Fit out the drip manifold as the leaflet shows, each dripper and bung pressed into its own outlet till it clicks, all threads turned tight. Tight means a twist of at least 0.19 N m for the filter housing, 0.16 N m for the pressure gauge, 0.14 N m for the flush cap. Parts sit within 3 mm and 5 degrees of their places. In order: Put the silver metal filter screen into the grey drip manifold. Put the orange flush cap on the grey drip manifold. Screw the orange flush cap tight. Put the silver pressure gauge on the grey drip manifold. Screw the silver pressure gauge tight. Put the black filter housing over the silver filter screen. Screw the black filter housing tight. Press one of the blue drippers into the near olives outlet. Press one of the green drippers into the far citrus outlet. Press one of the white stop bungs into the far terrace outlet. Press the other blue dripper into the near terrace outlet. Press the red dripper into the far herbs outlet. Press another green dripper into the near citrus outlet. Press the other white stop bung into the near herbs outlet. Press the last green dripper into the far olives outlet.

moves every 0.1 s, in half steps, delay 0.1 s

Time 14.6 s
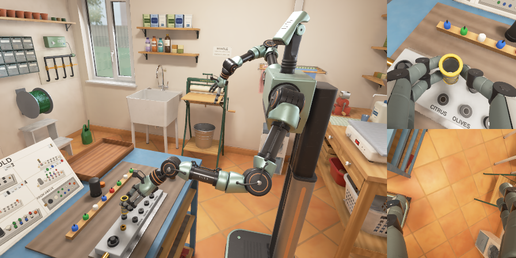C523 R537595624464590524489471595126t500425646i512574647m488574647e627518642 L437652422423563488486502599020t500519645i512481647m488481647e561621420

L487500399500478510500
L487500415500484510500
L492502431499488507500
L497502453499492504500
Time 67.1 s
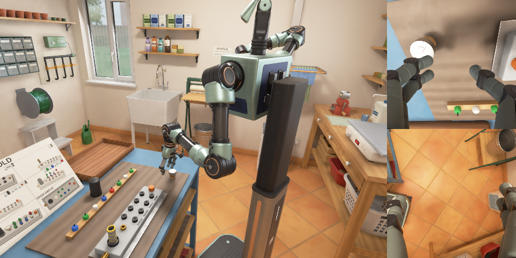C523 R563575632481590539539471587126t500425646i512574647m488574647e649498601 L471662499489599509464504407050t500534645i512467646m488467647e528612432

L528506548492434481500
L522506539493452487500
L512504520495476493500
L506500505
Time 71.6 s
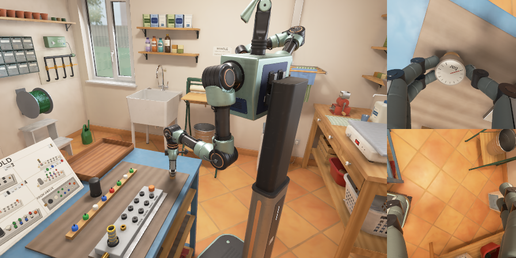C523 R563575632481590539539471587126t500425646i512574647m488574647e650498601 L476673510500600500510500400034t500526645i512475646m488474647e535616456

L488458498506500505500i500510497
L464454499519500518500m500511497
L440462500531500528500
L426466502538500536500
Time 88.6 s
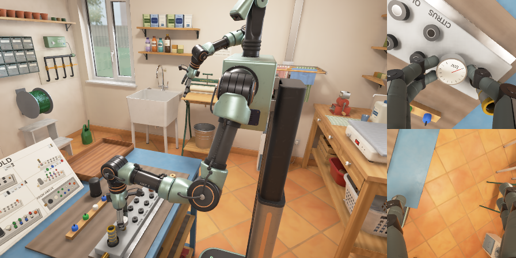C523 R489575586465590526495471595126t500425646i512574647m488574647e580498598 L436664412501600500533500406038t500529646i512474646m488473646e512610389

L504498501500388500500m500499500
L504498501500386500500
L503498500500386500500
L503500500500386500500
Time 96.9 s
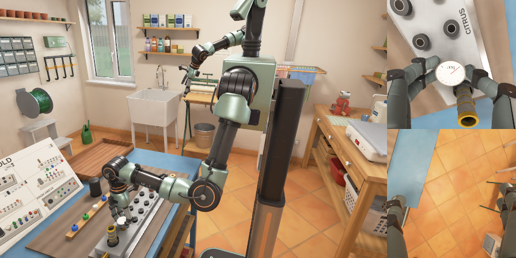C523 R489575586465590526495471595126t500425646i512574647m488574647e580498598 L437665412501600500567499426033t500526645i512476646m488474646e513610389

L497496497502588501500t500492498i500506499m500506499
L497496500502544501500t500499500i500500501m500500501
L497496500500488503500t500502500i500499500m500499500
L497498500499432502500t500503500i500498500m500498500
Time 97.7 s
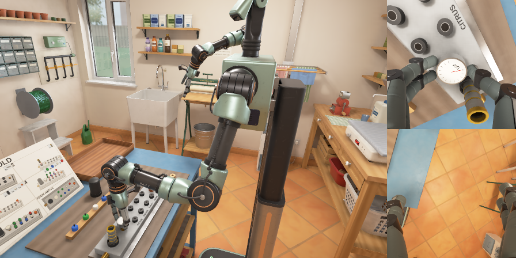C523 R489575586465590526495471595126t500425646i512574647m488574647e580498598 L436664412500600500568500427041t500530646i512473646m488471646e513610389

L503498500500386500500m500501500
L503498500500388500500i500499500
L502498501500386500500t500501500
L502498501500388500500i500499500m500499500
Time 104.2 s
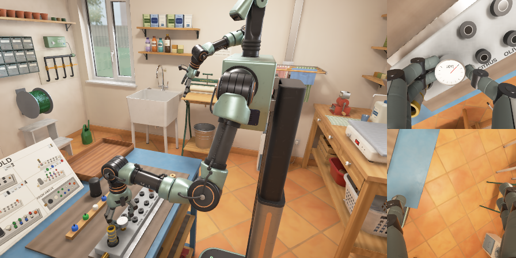C523 R489575586465590526495471595126t500425646i512574647m488574647e580498598 L437665412500600500582500557033t500526645i512476646m488474647e513611390

L503498497502602501500
L503498497502614501500t500484495
L501498498500612500500
L500498497500614500500
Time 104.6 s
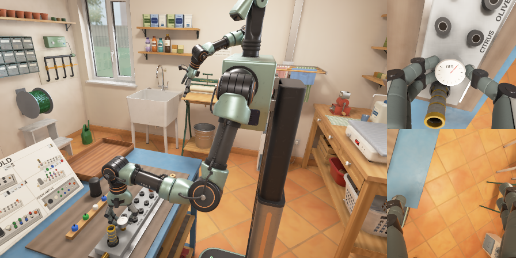C523 R489575586465590526495471595126t500425646i512574647m488574647e580498598 L437665412500600500599500489033t500525645i512475646m488474647e513611389

L500498497500616500500
L500498497502614501500
L498498499502614501500
L498498499502616501500
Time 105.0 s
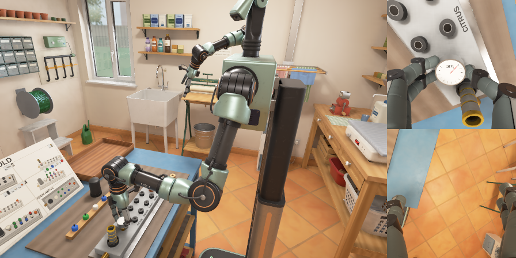C523 R489575586465590526495471595126t500425646i512574647m488574647e580498598 L437665412500600500559500419033t500526645i512476646m488475647e513610389

L498498499499590502500t500492498i500506499m500507499
L500498500499544502500t500500501i500501500m500500501
L500498500500488500500t500502500i500499500m500499500
L500498500500432500500t500502500i500497500m500497500
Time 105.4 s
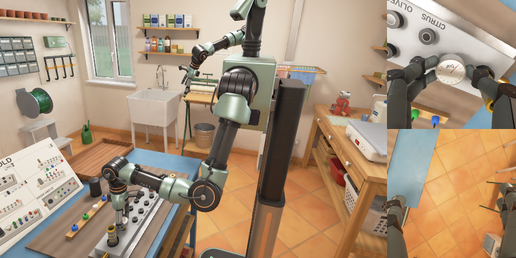C523 R489575586465590526495471595126t500425646i512574647m488574647e580498598 L437665412500600500514500401036t500527646i512475647m488474647e513610389

L500500500500398500500t500502499m500497499
L503500500500388500500i500498500
L504498501500388500500
L504498501500388500500
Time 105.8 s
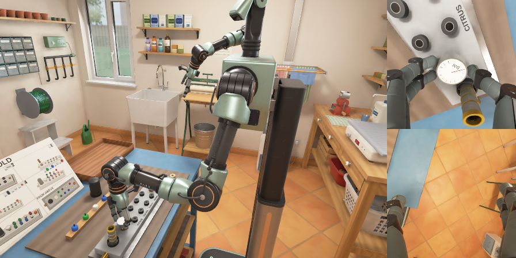C523 R489575586465590526495471595126t500425646i512574647m488574647e580498598 L437665412500600500576500435041t500530645i512472647m488471647e513611389

L503498500500386500500i500499500
L503498500500386500500
L501498498500386500500
L500498500500386500500i500499500
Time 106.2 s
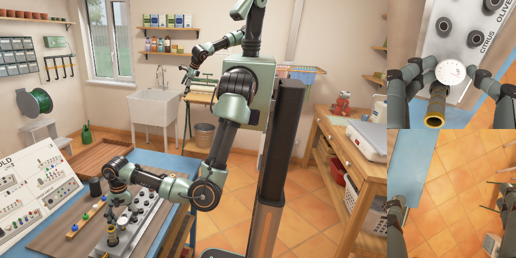C523 R489575586465590526495471595126t500425646i512574647m488574647e580498598 L437665412500600500599500511041t500530645i512472647m488471646e513611390

L500498500500412500500t500496500i500505500m500505500
L503500500500456500500
Lt500496500i500505500
Lt500501500i500501500m500501500
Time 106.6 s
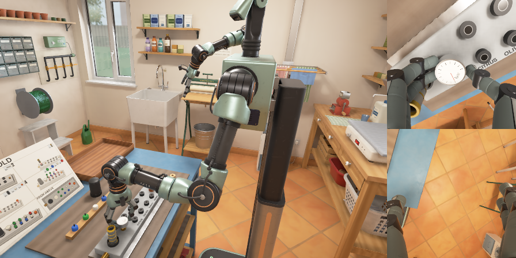C523 R489575586465590526495471595126t500425646i512574647m488574647e580498598 L437665412500600500581500559037t500527645i512474647m488473647e513611390

L503498500502524501500t500494499i500505499m500505499
L501498498502568501500t500488497i500510497m500510498
L503500497500600500500t500484495i500514496m500513496
L501498498500612500500
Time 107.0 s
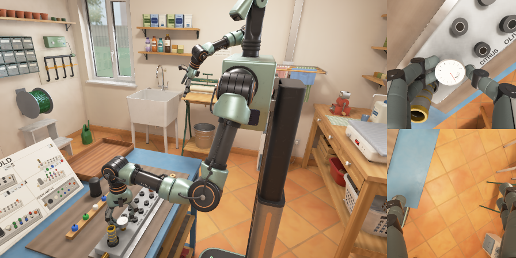C523 R489575586465590526495471595126t500425646i512574647m488574647e580498598 L437665412500600501595500531034t500526645i512475647m488474647e513611389

L501498498500616500500t500484495i500514496m500513496
L501498498500614500500
L501498498502612501500i500513496
L500498497502612501500
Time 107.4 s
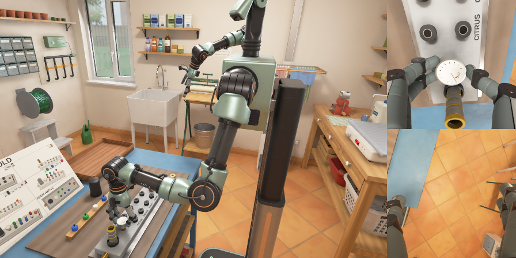C523 R489575586465590526495471595126t500425646i512574647m488574647e580498598 L437665412501600500587499450033t500526645i512476647m488475646e513611390

L500498497502616501500
L498498499499612502500
L498498499499590502500t500492498i500507499m500506499
L500498500500544500500t500499500i500501500m500500501
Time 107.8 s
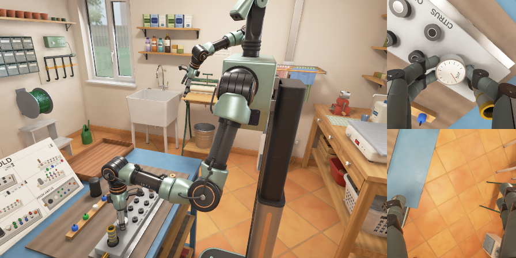C523 R489575586465590526495471595126t500425646i512574647m488574647e580498598 L437665412500600500523500403033t500526645i512476647m488475646e513610389

L500498500502488501500t500501500i500499500m500498500
L500498500500432500500t500502500i500497500m500497500
L503500500500398500500t500502499
L503500500500388500500
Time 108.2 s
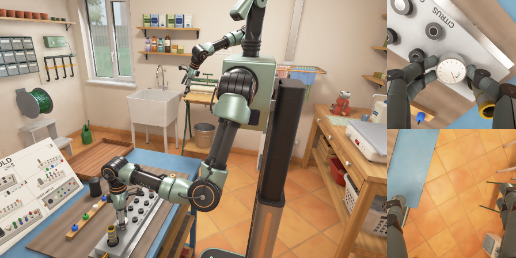C523 R489575586465590526495471595126t500425646i512574647m488574647e580498598 L436665412500600500543500410039t500529646i512474647m488473647e513610389

L503498500500388500500
L503498500500386500500
L503498500500388500500i500498500
L503498500500386500500t500500501
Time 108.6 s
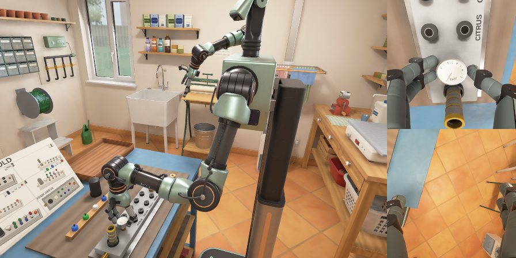C523 R489575586465590526495471595126t500425646i512574647m488574647e580498598 L437665412500600500595500470041t500530645i512473647m488472647e513611389

L502498501500386500500m500499500
L502500501500386500500
L503500500500412500500t500495500i500506500m500505500
L501498498500454500500
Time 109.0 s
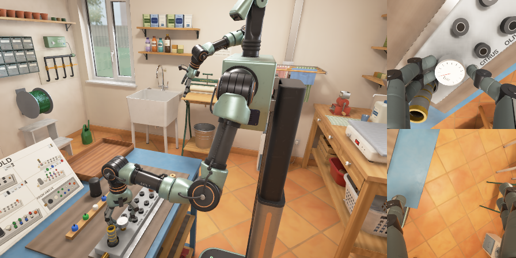C523 R489575586465590526495471595126t500425646i512574647m488574647e580498598 L437665412500600500587500549042t500530646i512471647m488471647e513611390

Lt500495500i500506500m500505500
L501498498500498500500t500499499i500502499m500501499
L503498500502524501500t500493498i500505498m500506498
L504498498502568501500t500486496i500510497m500510497
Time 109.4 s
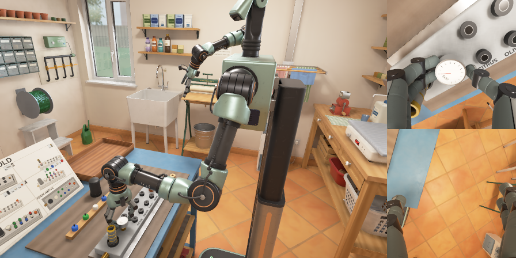C523 R489575586465590526495471595126t500425646i512574647m488574647e580498598 L437665412500600500582500557036t500527646i512475647m488473647e513611390

L504498498500602500500t500483494i500513496m500513496
L501498498500614500500t500484495i500513496
L501498498500616500500t500484495i500514496m500513497
L500498497502612501500
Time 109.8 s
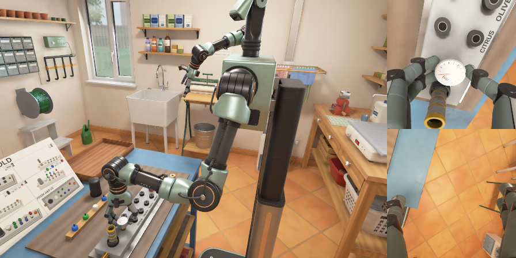C523 R489575586465590526495471595126t500425646i512574647m488574647e580498598 L437665412501600500599499489033t500525645i512476647m488474646e513611390

L500498497502614501500
L500498497499614502500
L498498499499614502500
L498498499500616500500
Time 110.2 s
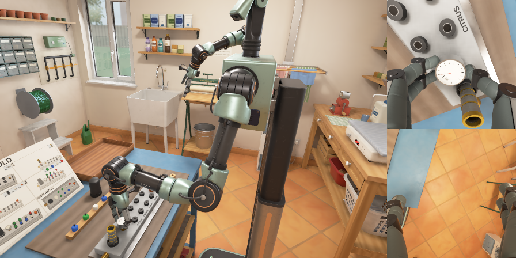C523 R489575586465590526495471595126t500425646i512574647m488574647e580498598 L437665412500600500559500419033t500526645i512476647m488475646e513611389

L498498499500590500500t500492498i500506499m500506499
L498498499502544501500t500499500i500499500m500499500
L500498500502488501500t500501500i500499500m500498500
L500498500500432500500t500502500i500497500m500497500
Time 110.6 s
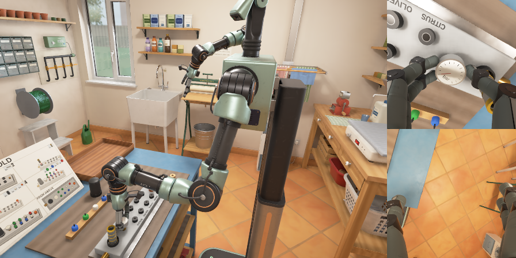C523 R489575586465590526495471595126t500425646i512574647m488574647e580498598 L437665412500600500513500401036t500527646i512475647m488474647e513610389

L502498501500398500500t500503500i500497500m500497500
L503498500500386500500m500498500
L504498501500388500500
L503498500500386500500
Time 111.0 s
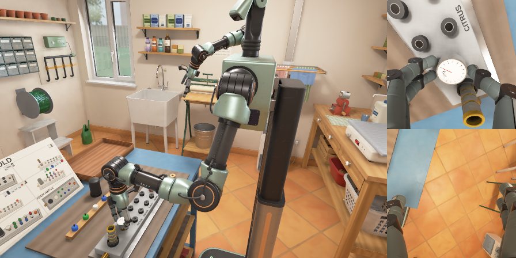C523 R489575586465590526495471595126t500425646i512574647m488574647e580498598 L437665412500600500575500434042t500530646i512472647m488471647e513611389

L503500500500386500500i500499500
L503500500500386500500
L502498501500388500500
L502498501500388500500
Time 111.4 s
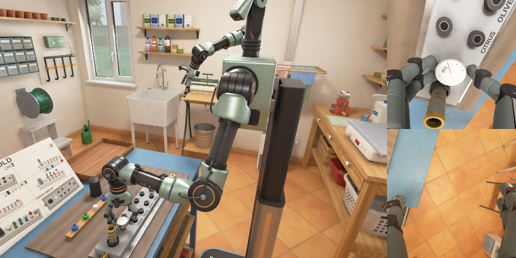C523 R489575586465590526495471595126t500425646i512574647m488574647e580498598 L437665412500600500599500512042t500530646i512471647m488471647e513611390

L501498498500412500500t500495500i500506500m500505500
L501498498500456500500
L501498498500486500500t500495500i500506500m500505500
Lt500498499i500501499m500501499
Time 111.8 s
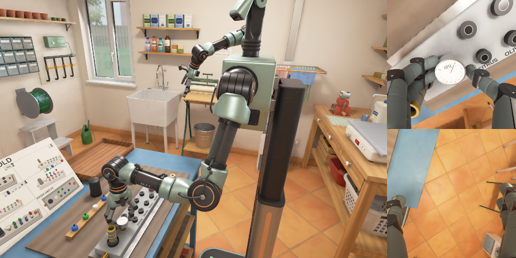C523 R489575586465590526495471595126t500425646i512574647m488574647e580498598 L437665412500600500581500558037t500527646i512475647m488473647e513611390

L503500500502516501500t500492497i500505498m500506498
L503500500502548501500t500486496i500510497m500510497
L503498497500554500500t500483494i500514496m500514496
L501498498500530500500t500484495
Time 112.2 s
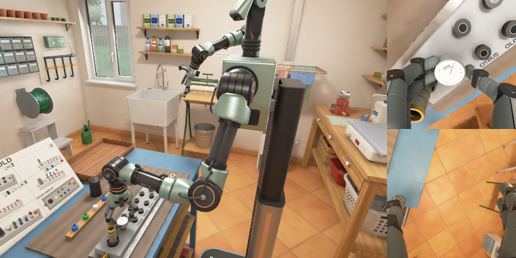C523 R489575586465590526495471595126t500425646i512574647m488574647e580498598 L437665412500600500591500540034t500526645i512475647m488474646e513611390

hold
hold
L501498498500516500500
L501498498500532500500
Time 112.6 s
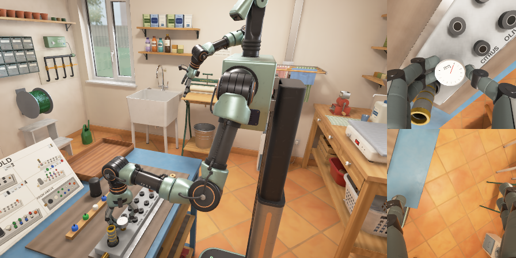C523 R489575586465590526495471595126t500425646i512574647m488574647e580498598 L437665412500600500595500532033t500526645i512476646m488474646e513611390

L501498498500526500500
hold
hold
L501496498500522500500
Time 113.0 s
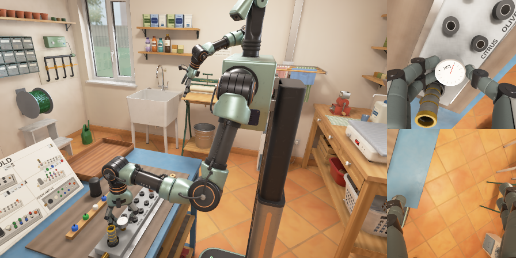C523 R489575586465590526495471595126t500425646i512574647m488574647e580498598 L437665412500600500598500518033t500526645i512476646m488475646e513611390

L501496498500544500500
L501498498500554500500
L501498498500550500500
L501498498500532500500
